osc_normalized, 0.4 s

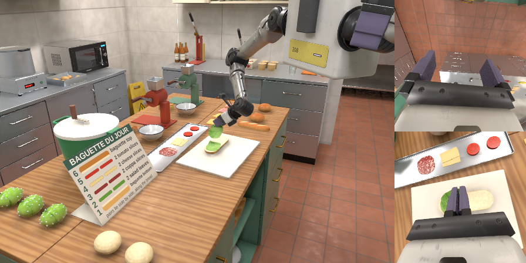R 266 -384 148, 49 -62 -61, -78 -63 0, 3. L 374 503 663, 13 -9 -99, -78 -63 -5, 94. Base. Camera 815 902 732, -30 -86 -41, -94 33 -1

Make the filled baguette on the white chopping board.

[-0.026, -0.031, -0.075, 0.000, 0.000, 0.000, 1.00, 0.000, 0.000, 0.000, 0.000, 0.000, 0.000, -1.00, 0.000, 0.000, 0.000]
